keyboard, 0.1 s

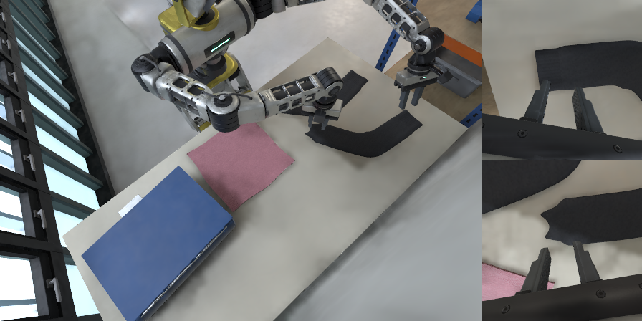R 173 804 498, 0 100 0, 95 0 -30, 33. L 480 802 559, 8 94 -33, -97 0 -25, 33. Base. Camera 883, -10 90 42, 99 11 0

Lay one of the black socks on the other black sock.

R> d5 f3 w2 e1 L> d6 f4 s2 k1 q4
